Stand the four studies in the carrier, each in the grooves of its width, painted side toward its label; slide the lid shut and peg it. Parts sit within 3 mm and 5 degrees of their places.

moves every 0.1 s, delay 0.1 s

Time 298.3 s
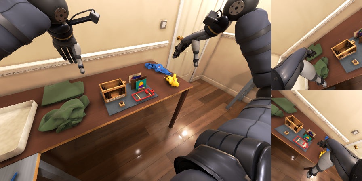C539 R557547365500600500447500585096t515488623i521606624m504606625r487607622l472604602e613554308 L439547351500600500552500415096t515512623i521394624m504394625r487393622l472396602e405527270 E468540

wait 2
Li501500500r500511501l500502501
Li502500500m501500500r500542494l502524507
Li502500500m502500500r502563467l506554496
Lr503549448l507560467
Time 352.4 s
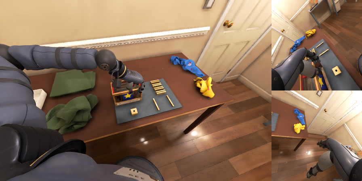C549 R642544266500600500536500593096t515488623i521606624m504606625r487607622l472604602e630551187 L499596336500600501404500473014t515468624i524439626m506439625r490458557l478459552e396543321 E521549

L516503549e522500516
L515503546e523499515
L511502536e520501512
L508501525e514501508
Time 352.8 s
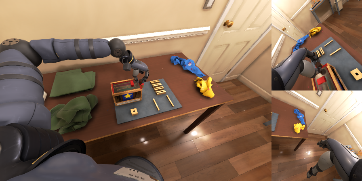C549 R642544266500600500536500593096t515488623i521606624m504606625r487607622l472604602e629551187 L507597357500600500404499473014t515468624i524439626m506439625r490458556l478458551e407543329 E521549

L504501512
hold
L499500500
hold
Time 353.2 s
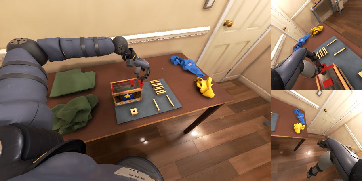C549 R642544266500600500536500593096t515488623i521606624m504606625r487607622l472604602e630551187 L508598361500600500404500473014t515468624i524439626m506439625r490458556l478458551e409543330 E521549

L500500500500501499500
L500504500499501498500
L499507500498501498500
L498507500498501498500
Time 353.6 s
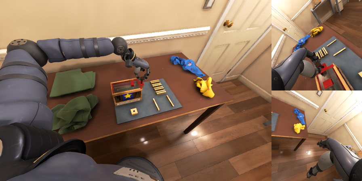C549 R642544266500600500536500593096t515488623i521606624m504606625r487607622l472604602e629551187 L508599361502600499403501474014t515468624i524439626m506439625r490458556l478458551e409544330 E521549

L499506500
L500505500
L500505500
L500507500
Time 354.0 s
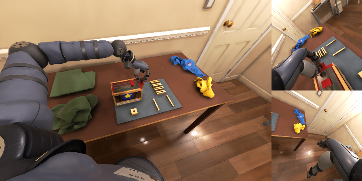C549 R642544266500600500536500593096t515488623i521606624m504606625r487607622l472604602e629551187 L508601361503600498403503475014t515468624i524439626m506439625r490458556l478458551e408546330 E521549

L500508500
L500508500
L500508500
hold
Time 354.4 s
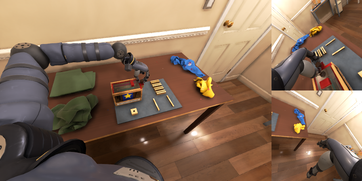C549 R642544266500600500536500593096t515488623i521606624m504606625r487607622l472604602e630551187 L508604361503600498403502475014t515468624i524439626m506439625r490458556l478458551e408547330 E521549

hold
L500500500
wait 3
Lt501488497i499507498m499506498r500499500
Lt501495499i500503499m500502499
Lt500501500i500499500m500499500r500501500
Lt500502500i500498500m500498500r500501500
Lt500503500i499497500m500497500
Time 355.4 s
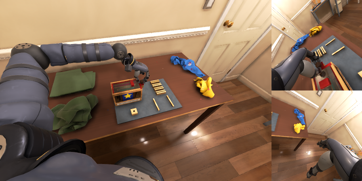C549 R642544266500600500536500593096t515488623i521606624m504606625r487607622l472604602e629551187 L508604361503600498403502475017t515470624i524438626m506438625r490458556l478458551e408547330 E521549

Lt500503500i500497500m500497500
Lt500502500i500497500m500497500
Lr500501502l500502504
Lt500501500i500498500m500498500r500501506l500501503
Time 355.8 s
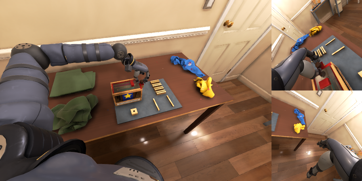C549 R642544266500600500536500593096t515488623i521606624m504606625r487607622l472604602e629551187 L508604360503600498403502475023t515472624i524434626m506435625r490459557l478459552e408547330 E521549

L500493500t500502500m500498500r500501505l501502504
L499484500m500498500l501502503
L500473497t501504500i500496500m500495500r500500502l501501503
L502465492t501502500i500499499m500498500r500500502
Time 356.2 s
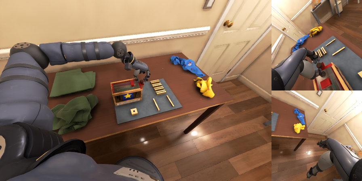C549 R642544266500600500536500593096t515488623i521606624m504606625r487607622l472604602e629551187 L508600360503600498403502475027t514474624i524432626m506432625r490460562l479462557e408545329 E521549

L504462484t500506500i500495499m500495500r500500502l500500502
L506464478t500502500i500498500m500499500r500500502e500481497
L506471479t500505500i500495500m500495500r500500502l500500501
L505480484
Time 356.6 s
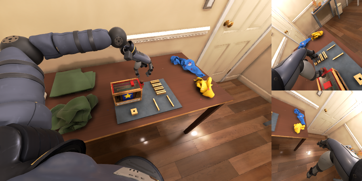C549 R642544266500600500536500593096t515488623i521606624m504606625r487607622l472604602e630551187 L509586354503600498403503475035t515479624i524428625m506428625r490460565l478462559e408539329 E521549

L502489491
hold
L500500500
hold
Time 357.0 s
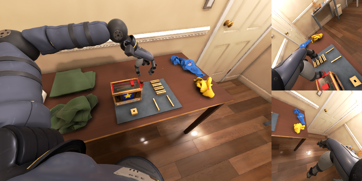C549 R642544266500600500536500593096t515488623i521606624m504606625r487607622l472604602e630551187 L510580350503600498403502475042t515482624i524425625m506424625r490460566l478461559e408537328 E521549

hold
hold
hold
hold
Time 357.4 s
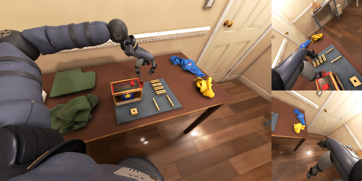C549 R642544266500600500536500593096t515488623i521606624m504606625r487607622l472604602e629551187 L511580350503600498403502475042t515482624i524425625m506424625r490460566l478461559e408537328 E521549

hold
hold
hold
hold
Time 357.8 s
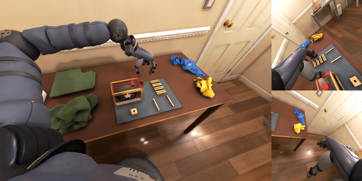C549 R642544266500600500536500593096t515488623i521606624m504606625r487607622l472604602e630551187 L511580350503600498403502475042t515482624i524425625m506424625r490460566l478461559e408537328 E521549

done
